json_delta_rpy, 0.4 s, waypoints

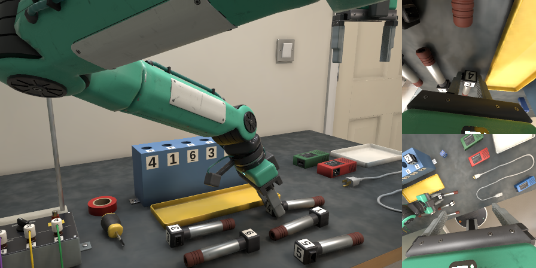R 577 -72 329, 0 0 -100, 0 -100 0, 110. L 553 135 21, 3 -46 -89, 100 6 0, 34. Camera -44 450 344, 94 -25 -24, -26 -97 -1

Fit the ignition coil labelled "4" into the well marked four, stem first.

{"right": {"position": {"x": 0.0, "y": 0.3, "z": 0.0}, "rotation": {"roll": 0.0, "pitch": -0.1, "yaw": 0.0}}, "left": {"position": {"x": 31.0, "y": 67.2, "z": 131.1}, "rotation": {"roll": 22.5, "pitch": -0.9, "yaw": -3.4}, "grip": 0.00}}
